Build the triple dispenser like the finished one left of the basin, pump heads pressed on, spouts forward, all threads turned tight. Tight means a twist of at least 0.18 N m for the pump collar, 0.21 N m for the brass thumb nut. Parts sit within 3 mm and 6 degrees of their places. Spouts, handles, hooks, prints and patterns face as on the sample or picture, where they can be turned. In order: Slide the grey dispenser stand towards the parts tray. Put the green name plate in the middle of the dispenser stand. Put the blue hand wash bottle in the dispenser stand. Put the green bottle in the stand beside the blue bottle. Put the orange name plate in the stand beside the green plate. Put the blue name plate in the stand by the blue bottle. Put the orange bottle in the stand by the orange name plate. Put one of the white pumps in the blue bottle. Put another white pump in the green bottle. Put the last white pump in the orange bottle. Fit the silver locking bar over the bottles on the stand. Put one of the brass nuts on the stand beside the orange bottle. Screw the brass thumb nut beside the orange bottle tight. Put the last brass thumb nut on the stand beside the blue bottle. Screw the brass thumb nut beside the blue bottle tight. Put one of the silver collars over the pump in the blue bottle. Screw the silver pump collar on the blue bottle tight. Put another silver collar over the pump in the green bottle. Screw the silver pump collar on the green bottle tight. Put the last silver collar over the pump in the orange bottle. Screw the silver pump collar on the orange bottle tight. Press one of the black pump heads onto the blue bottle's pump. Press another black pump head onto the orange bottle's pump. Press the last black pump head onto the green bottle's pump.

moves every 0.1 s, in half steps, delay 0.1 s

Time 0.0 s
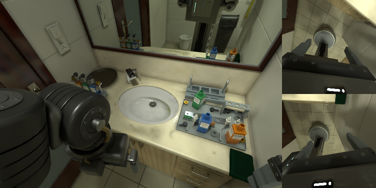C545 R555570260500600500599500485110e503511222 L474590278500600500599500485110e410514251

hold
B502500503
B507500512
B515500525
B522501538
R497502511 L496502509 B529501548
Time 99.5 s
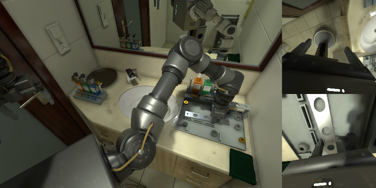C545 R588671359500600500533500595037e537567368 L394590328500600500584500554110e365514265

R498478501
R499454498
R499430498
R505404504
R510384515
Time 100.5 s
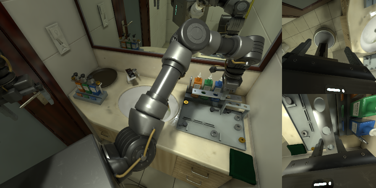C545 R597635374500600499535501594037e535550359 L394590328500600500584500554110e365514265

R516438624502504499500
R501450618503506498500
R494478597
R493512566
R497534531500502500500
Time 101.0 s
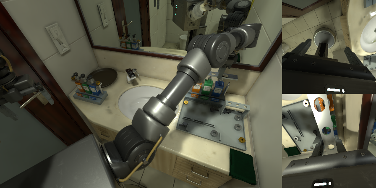C545 R600624402500600500539500592037e550557351 L394590328500600500584500554110e364514265

R499536507
R497524499
R498512497
R499504498
R500502500
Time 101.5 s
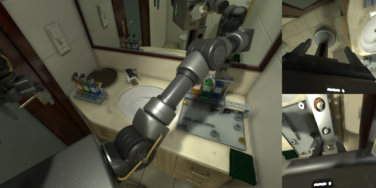C545 R600631404500600500540500592037e550562354 L394590328500600500584500554110e365514265

hold
hold
hold
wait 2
R499500498
R499504498501498502500
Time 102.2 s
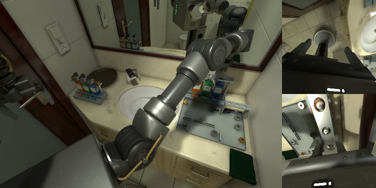C545 R600631404500600500540500592037e550562354 L394590328500600500584500554110e365514265

R499506498
R499508498
R500510500
R499510498
R497510499
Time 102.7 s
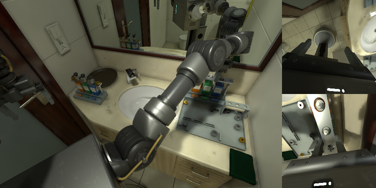C545 R600634404499600500539500592037e550563354 L394590328500600500584500554110e365514265

R499508498
R500508500
R500508500
R500510500
R499510498
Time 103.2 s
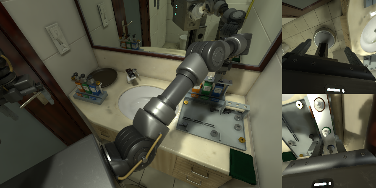C545 R600637404499600500539500592037e550564355 L394590328500600500584500554110e365514265

R497508499
R497508499
R500510500
R500510500
R500510500
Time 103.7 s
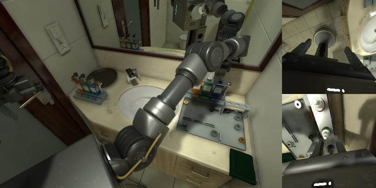C545 R600640404499600500539500592037e550565356 L394590328500600500584500554110e365514265

R499506498
hold
hold
hold
R500504500500500500511
hold
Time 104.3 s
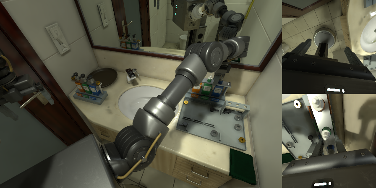C545 R600640404499600500539500592037e550566356 L394590328500600500584500554110e365514265

R500502500
hold
R499488498500498500500
R499470498500492500500
R497442499500476500500e509488484
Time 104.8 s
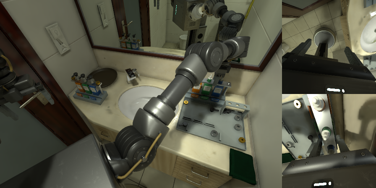C545 R600640404499600500538500593048e550566356 L394590328500600500584500554110e365514265

R492410498500452500500e513480474
R481406495500430500500e507472476
R465436490500410500500e484464495
R451476486500396500500e453456519
R448510485500392500500e428456540
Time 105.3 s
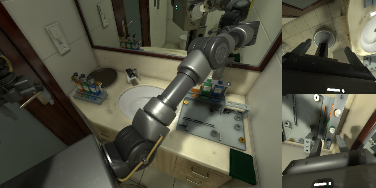C545 R595622402500600500483500598048e550559352 L394590328500600500584500554110e365514265

R446534484500392500500e411466554
R438556484500390500500e400482562
R432568480500392500500e400502567
R429574480500390500500e405516564
R429576480500390500500e412532560
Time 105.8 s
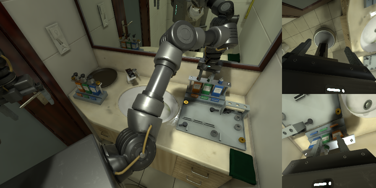C545 R580634398500600500410500543048e528553366 L394590328500600500584500554110e365514265

R428578478500388500500e419536552
R433574478500390500500e427544545
R434570480500390500500e433546540
R446562484500392500500e448538529
R462550489498396501500e466534521
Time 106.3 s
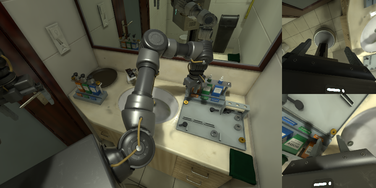C545 R563653393500600500413500451048e507563379 L394590328500600500584500554110e365515265

R480538493498410501500
R494524497500432500500
R497514499500456500500e501506502
R500508500500478500500e507492496
R499506498500492500500e509490495
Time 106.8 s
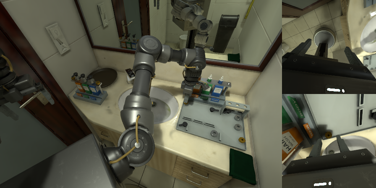C545 R559661392500600500458500409048e502570382 L394590328500600500584500554110e365514265

R499504498500498500500
hold
hold
R500500500
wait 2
R501512502500500500486
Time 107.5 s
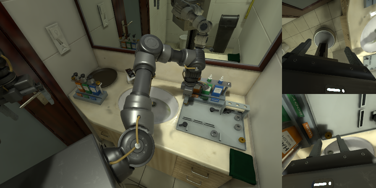C545 R559662392500600500459500409048e502569382 L394590328500600500584500554110e365514265

R502524503
R502532503
R501534502
R500528500
R500520500
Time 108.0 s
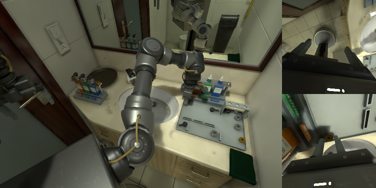C545 R559667393500600500459500409034e503573383 L394590328500600500584500554110e365514265

hold
hold
R499500498
hold
hold
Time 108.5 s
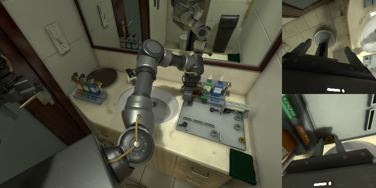C545 R559670393500600500459500409034e504574383 L394590328500600500584500554110e365514265

R498500501501500502487
hold
hold
hold
R500492500500498500500
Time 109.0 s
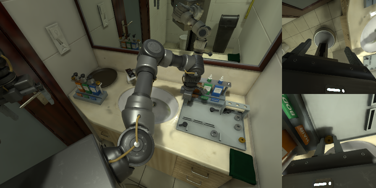C545 R559670393500600500459500409027e504574383 L394590328500600500584500554110e365514265

R500478500500492500493
R501458502500482500504
R503438505499468498500
R505422513500452500500e497454486
R508414523500434500500e510440476
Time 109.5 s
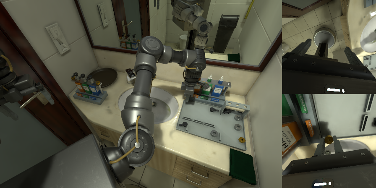C545 R560661394500600500475500403027e503571382 L394590328500600500584500554110e365514265

R515410535500418500500e520436471
R521408546500406500500e530442467
R524404555500398500500e545444461
R525402562500394500500e559446454
R524406560502396499500e569456451
